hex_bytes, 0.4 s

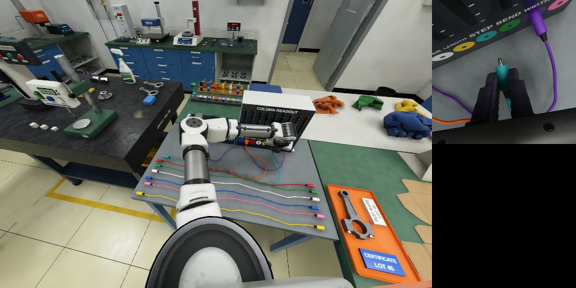R 311 591 499, 15 91 39, 93 1 -37, 13. Base. Camera 676, 0 74 67, 100 0 0

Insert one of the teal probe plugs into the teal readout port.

8367B094C8737FA6EFFFF800800800
